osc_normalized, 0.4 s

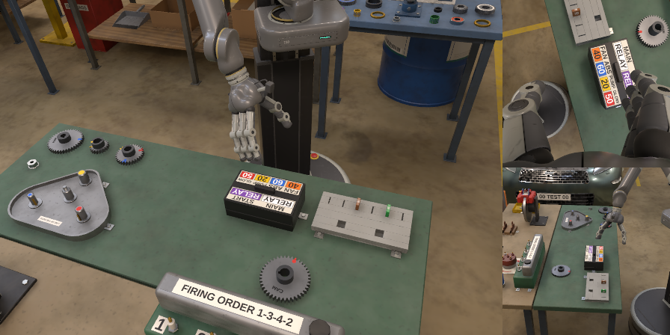R 484 -146 175, 36 34 -87, 70 -72 1, 151, tips 0 -88 176, 30 86 178, 0 86 178, -30 86 178. Base. Camera 1395 -250 914, -73 4 -68, 12 99 -7

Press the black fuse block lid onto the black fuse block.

done
